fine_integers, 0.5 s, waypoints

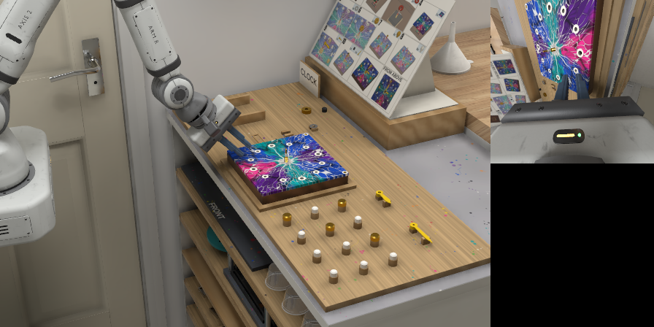R 580 21 82, 65 10 -75, -73 -18 -66, 14. Base. Camera 235 -1494 952, 20 84 -51, 97 -24 -2
58012,2087,8178,-19801,15867,-6407,1383,0,0,0

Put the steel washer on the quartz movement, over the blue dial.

65768,14586,6421,-23324,19547,-1612,1383,-4,0,0
